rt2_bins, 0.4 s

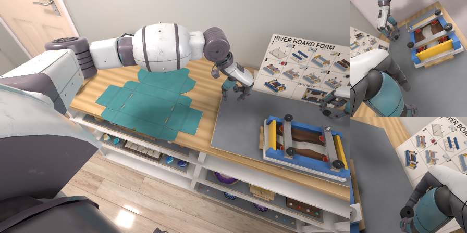R 860 -274 78, 1 0 -100, 50 87 1, 9, tips 21 37 153, 23 80 154, 9 54 80. L 641 100 146, 0 0 -100, -50 86 0, 18, tips 21 -31 153, 23 -85 155, 9 -54 93. Base. Camera 107 40 676, 49 32 -81, 55 -84 0

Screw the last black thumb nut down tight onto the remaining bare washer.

0 77 126 164 128 128 128 255 128 128 128 128 128 128 128 129 127 128 128 128 128 128 128 217 128 128 128 128 128 128 128 128 128 128 128 128
